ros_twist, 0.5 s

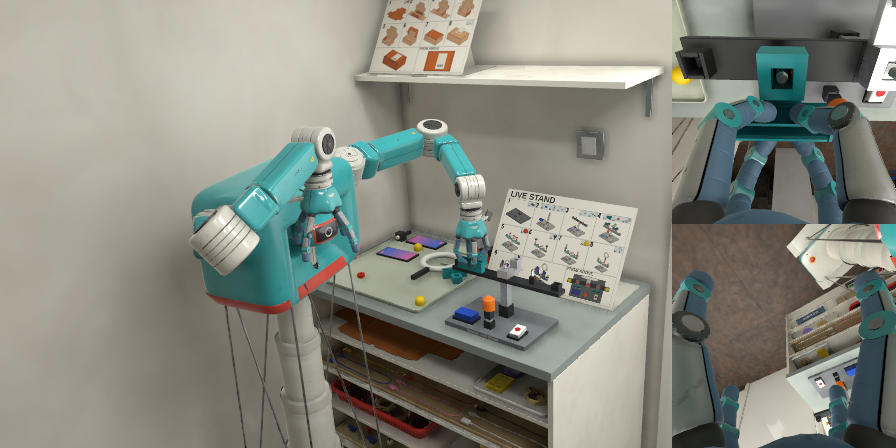R 285 -209 453, 0 0 -100, 0 100 0, 126, tips 0 -73 123, 72 0 123, 0 72 123, -72 0 123. L 372 361 185, -1 -2 -100, 84 54 -2, 20, tips 0 16 122, 18 0 122, 0 -18 122, -18 0 122. Base. Camera 1040 -1264 961, -53 78 -34, 84 53 -11

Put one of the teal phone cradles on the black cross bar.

right_twist: {linear: {x: 0.000, y: 0.000, z: 0.000}, angular: {x: 0.00, y: 0.00, z: 0.00}}
right_gripper: {position: 0.126}
right_thumb: {thumb_x: 0.000, thumb_y: 0.000, thumb_z: 0.000}
right_index: {index_x: 0.000, index_y: 0.000, index_z: 0.000}
right_middle: {middle_x: 0.000, middle_y: 0.000, middle_z: 0.000}
right_ring: {ring_x: 0.000, ring_y: 0.000, ring_z: 0.000}
left_twist: {linear: {x: -0.001, y: -0.001, z: -0.026}, angular: {x: 0.00, y: 0.00, z: 0.00}}
left_gripper: {position: 0.005}
left_thumb: {thumb_x: 0.000, thumb_y: 0.000, thumb_z: 0.000}
left_index: {index_x: 0.000, index_y: 0.000, index_z: 0.000}
left_middle: {middle_x: 0.000, middle_y: 0.000, middle_z: 0.000}
left_ring: {ring_x: 0.000, ring_y: 0.000, ring_z: 0.000}
cmd_vel: {linear: {x: 0.000, y: 0.000}, angular: {z: 0.000}}
